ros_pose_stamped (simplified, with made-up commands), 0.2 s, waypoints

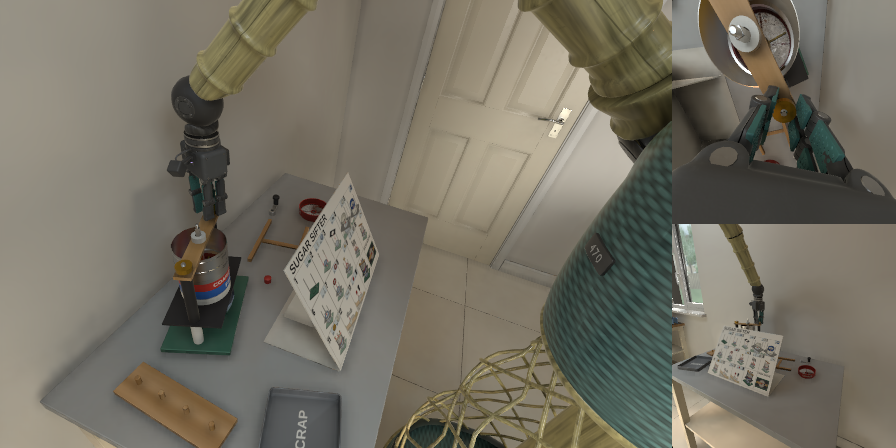R 858 -116 264, 1 1 -100, 90 -43 0, 25. Base. Camera 488 408 720, 12 -78 -61, -96 -26 14
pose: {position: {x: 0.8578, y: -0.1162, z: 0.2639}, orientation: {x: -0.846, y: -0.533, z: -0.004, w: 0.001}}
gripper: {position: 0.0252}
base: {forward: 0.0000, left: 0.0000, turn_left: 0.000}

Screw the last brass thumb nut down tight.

pose: {position: {x: 0.8580, y: -0.1164, z: 0.2636}, orientation: {x: -0.848, y: -0.530, z: -0.003, w: 0.001}}
gripper: {position: 0.0198}
base: {forward: 0.0000, left: 0.0001, turn_left: 0.000}
